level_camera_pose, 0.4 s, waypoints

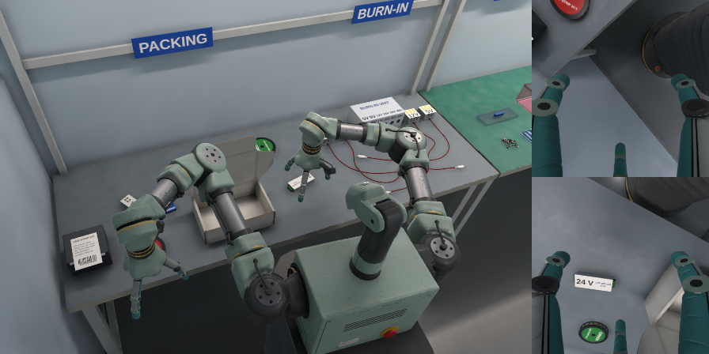R 193 1079 977, 0 100 0, -96 0 -28, 142, tips 0 -82 147, 71 41 147, -71 41 147. L -227 963 517, 0 100 -1, 96 0 27, 142, tips 0 82 147, 71 -41 147, -71 -41 147. Base. Camera 2006, 4 74 67, 100 -5 0
R548770494500600500404500472142t500500500i500500500m500500500 L443741379500600499596500527142t500500500i500500500m500500500 B500500500

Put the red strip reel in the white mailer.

R549769494500600500404500472142 L444741379500600500596500527142 B533461481
